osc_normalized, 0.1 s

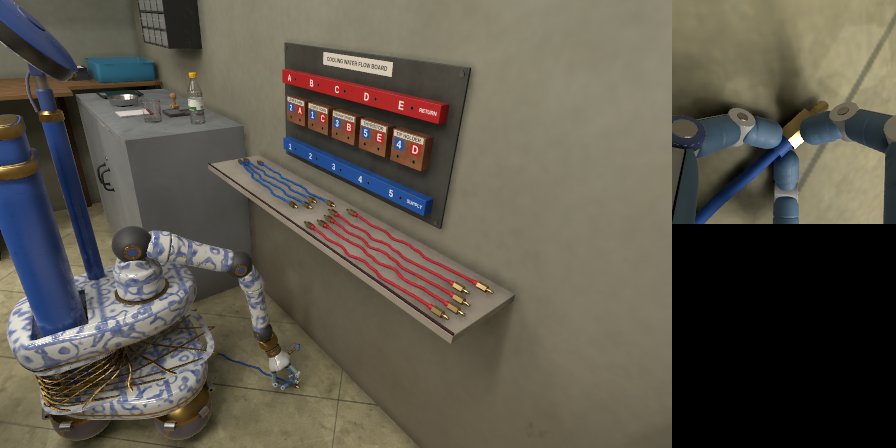R 499 -188 5, 26 -45 -85, -53 -80 26, 16, tips 0 -10 133, 17 10 131, -15 10 132. Base. Camera 1 -1203 1314, 49 74 -46, 85 -53 4

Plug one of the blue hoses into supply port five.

[-0.001, 0.003, 0.006, 0.000, 0.000, 0.000, 0.99, 0.000, 0.007, -0.006, -0.012, -0.005, -0.006, 0.007, -0.006, -0.007, 0.000, 0.000, 0.000]
